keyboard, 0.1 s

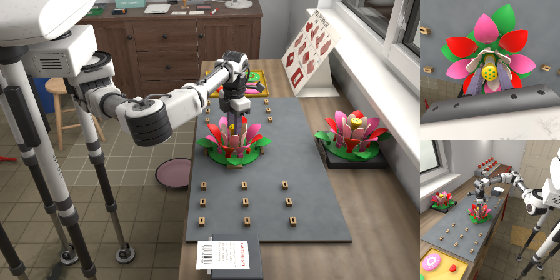R 60 628 965, 1 100 0, 48 0 -88, 32. Base. Camera 733, -2 57 82, 100 3 0

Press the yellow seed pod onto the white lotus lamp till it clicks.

> r3 x32
